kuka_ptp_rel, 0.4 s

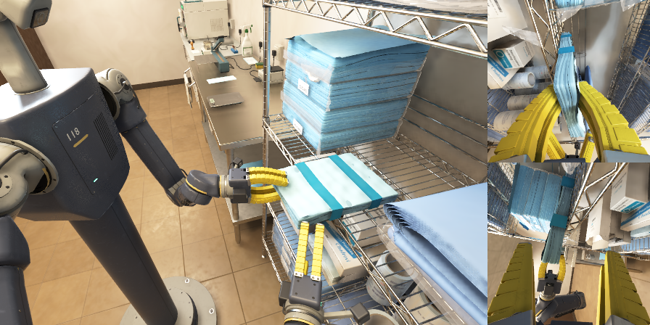R joints 43 54 -53 97 -40 44 -16, 620 -183 1056, 31 95 -4, 9 -7 -99, 110. L joints 18 -2 -47 124 -25 -83 -27, 579 -11 1081, 100 2 -2, 2 -1 100, 22. Camera 488 -506 1547, -3 79 -61, 100 1 -4

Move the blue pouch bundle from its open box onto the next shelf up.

R: PTP_REL {A1 -8.75, A2 -1.10, A3 2.42, A4 3.96, A5 -3.52, A6 -14.68, A7 -8.39}
R: GRIP(110.0)
L: PTP_REL {A1 4.50, A2 1.65, A3 3.44, A4 -5.47, A5 3.15, A6 3.20, A7 0.91}
L: GRIP(61.7)
